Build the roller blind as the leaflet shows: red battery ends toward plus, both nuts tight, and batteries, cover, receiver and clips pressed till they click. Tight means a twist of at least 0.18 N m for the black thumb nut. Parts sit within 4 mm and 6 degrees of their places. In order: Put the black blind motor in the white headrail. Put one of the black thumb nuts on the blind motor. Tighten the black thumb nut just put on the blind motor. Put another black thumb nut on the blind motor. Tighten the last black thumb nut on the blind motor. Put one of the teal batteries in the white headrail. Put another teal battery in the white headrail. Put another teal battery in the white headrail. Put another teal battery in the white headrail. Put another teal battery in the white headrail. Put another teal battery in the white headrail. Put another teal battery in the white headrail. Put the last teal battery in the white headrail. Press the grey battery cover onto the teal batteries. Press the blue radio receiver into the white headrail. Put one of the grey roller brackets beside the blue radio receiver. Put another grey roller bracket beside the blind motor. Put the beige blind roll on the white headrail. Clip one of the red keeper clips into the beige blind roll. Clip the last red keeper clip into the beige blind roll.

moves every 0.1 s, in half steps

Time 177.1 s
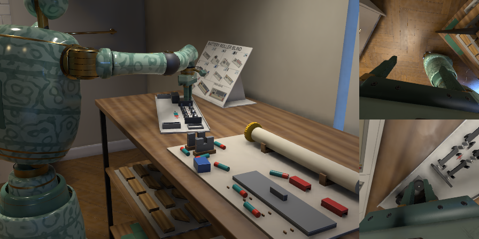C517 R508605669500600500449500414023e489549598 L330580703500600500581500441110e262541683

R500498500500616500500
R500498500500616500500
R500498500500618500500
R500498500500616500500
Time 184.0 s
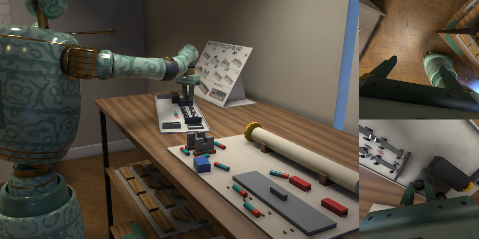C517 R509605669500600500421500562025e488555599 L330580703500600500581500441110e262541683

R500500500500500500510
R500500500500500500509
R500498500
hold
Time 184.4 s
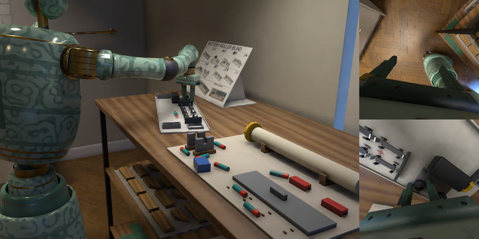C517 R509605669500600500421500562034e488555599 L330580703500600500581500441110e262541683

R500486500
R498468499
R502454480
R504454450
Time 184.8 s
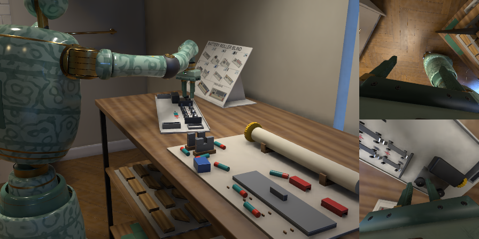C517 R509598666500600500421500562034e489552598 L330580703500600500581500441110e262541683

R509462416500500500490
R511472388
R513480371
R514482364499502502500
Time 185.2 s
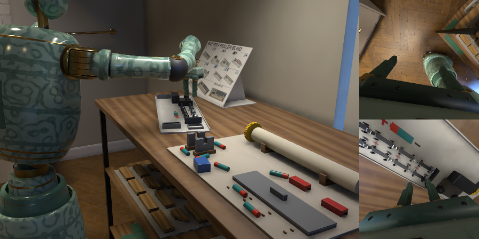C517 R512593643501600501421500562034e497551576 L330580703500600500581500441110e262541683

R513484362499506502500
R513488362499508502500
R512490361499510502500
R511492363497510501500
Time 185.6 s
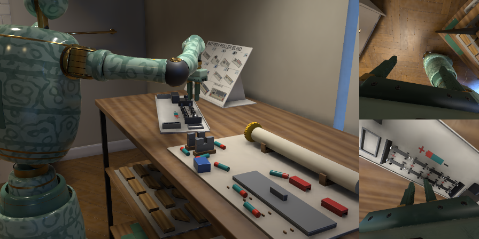C517 R514591619501600501425500566024e497549548 L330580703500600500581500441110e262541683

R512492363497512501500
R513492362499514502500
R513494362499516502500
R513496362499518502500
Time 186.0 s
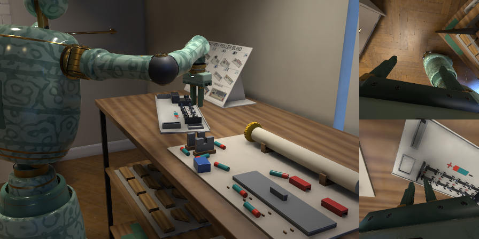C517 R517589587501600501432500574024e488543523 L330580703500600500581500441110e262541683

R512498363497518501500
R512498363497520501500
R513498366500522500500
R513500366500524500500
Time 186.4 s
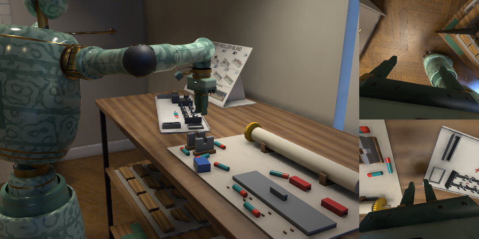C517 R520589559500600501444499583024e473534505 L330580703500600500581500441110e262541683

R512502377500524500500e438484451
R510504397499522502500
R508506422497516501500
R505508448498510499500
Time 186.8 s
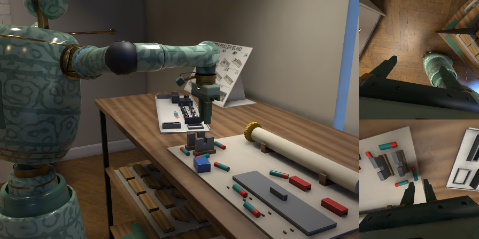C517 R522591539500600500456500590024e463531497 L330580703500600500581500441110e262541683

R502508471498506499500
hold
hold
R500498500
hold
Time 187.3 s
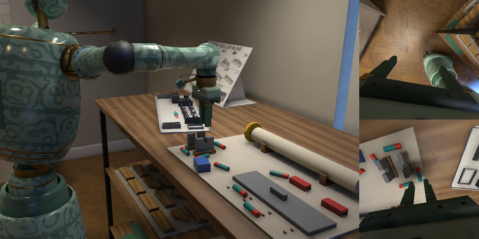C517 R522591536500600500458500591024e461530496 L330580703500600500581500441110e262541683

hold
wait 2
R499524502
R499548502502502501500
R500560500
